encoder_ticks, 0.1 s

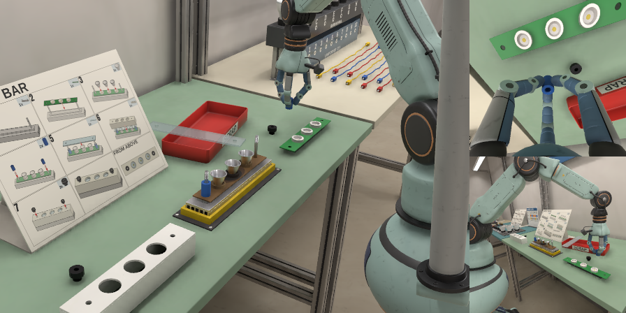R joints 40 36 82 7 56 -85, 428 -364 83, -1 0 -100, 74 67 0, 15, tips 0 -15 146, 13 7 146, -14 8 146. Torso joints 256. Base. Camera -145 1024 647, 42 -79 -45, -87 -49 5
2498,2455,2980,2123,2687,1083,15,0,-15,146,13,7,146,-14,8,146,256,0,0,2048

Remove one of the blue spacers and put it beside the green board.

2529,2540,2873,2122,2705,1157,0,0,-10,144,8,5,144,-8,3,143,256,0,0,2048
